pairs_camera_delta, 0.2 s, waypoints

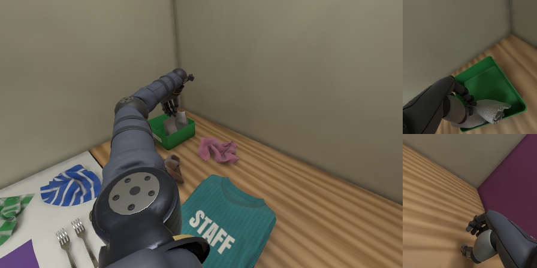R 466 507 104, 16 76 62, 90 -37 23, 30, tips 15 24 124, 21 69 125, 4 70 125, -12 70 122, -27 72 109. L -147 -113 865, 14 86 49, 80 20 -57, 0, tips 5 -36 123, 21 -46 124, 7 -54 127, -13 -50 123, -28 -49 109. Base. Head 63 35. Camera 591, 0 -81 -58

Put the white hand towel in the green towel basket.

R: position x=+0 y=+0 z=+0 grip=-1 thumb thumb_x=+0 thumb_y=+0 thumb_z=+0 index index_x=+0 index_y=+0 index_z=+0 middle middle_x=+0 middle_y=+0 middle_z=+0 ring ring_x=+0 ring_y=+0 ring_z=+0 little little_x=+0 little_y=+0 little_z=+0 | L: position x=+3 y=+17 z=+8 rotation rx=-0.2 ry=+0.7 rz=+0.3 thumb thumb_x=+16 thumb_y=-41 thumb_z=-21 index index_x=-2 index_y=+16 index_z=-10 middle middle_x=-2 middle_y=+15 middle_z=-9 ring ring_x=+2 ring_y=+8 ring_z=-4 little little_x=+0 little_y=+0 little_z=+0 | base forward=+0 left=+0 turn_left=+0.0
